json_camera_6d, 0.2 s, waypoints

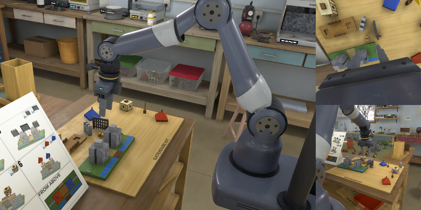R -184 16 1047, -16 87 47, 28 -42 87, 45. Base. Camera 622, 7 -89 -45
{"arm": {"position": [-0.184, 0.016, 1.047], "rotation": [-0.948, -0.268, 0.172, 0.276, -0.419, 0.865], "gripper": 0.045}, "base": [0.000, 0.000, 0.000]}

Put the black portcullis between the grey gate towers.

{"arm": {"position": [-0.206, 0.015, 1.085], "rotation": [-0.959, -0.204, 0.197, 0.267, -0.418, 0.868], "gripper": 0.038}, "base": [0.000, 0.000, 0.000]}
